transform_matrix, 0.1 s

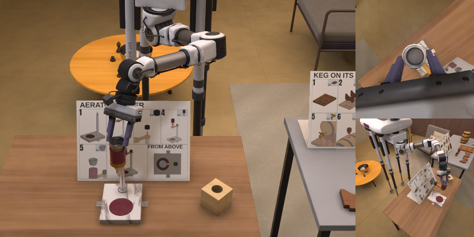R 875 -13 316, 44 -13 -89, -27 -96 0, 49. Base. Camera 2090 357 1314, -80 -12 -59, -16 99 2
matrix: 0.856 -0.271 0.440 0.875 -0.240 -0.962 -0.127 -0.013 0.458 0.004 -0.889 0.316; gripper: 0.049
base: 0.000 0.000 0.000

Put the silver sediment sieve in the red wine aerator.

matrix: 0.856 -0.271 0.440 0.875 -0.239 -0.963 -0.127 -0.013 0.458 0.004 -0.889 0.311; gripper: 0.039
